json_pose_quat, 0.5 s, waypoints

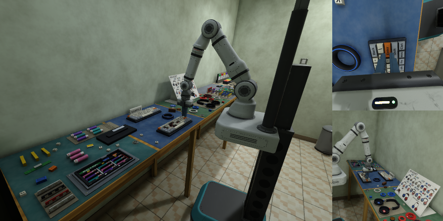R 435 -23 58, 0 0 -100, -99 17 0, 9. Base. Camera 35 1050 523, 43 -83 -36, -88 -47 3
{"arm": {"position": [0.435, -0.023, 0.058], "rotation": [0.001, 0.646, -0.763, -0.002], "gripper": 0.009}, "base": [0.000, 0.000, 0.000]}

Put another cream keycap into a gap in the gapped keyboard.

{"arm": {"position": [0.448, 0.160, 0.079], "rotation": [0.003, 0.748, -0.664, -0.003], "gripper": 0.025}}
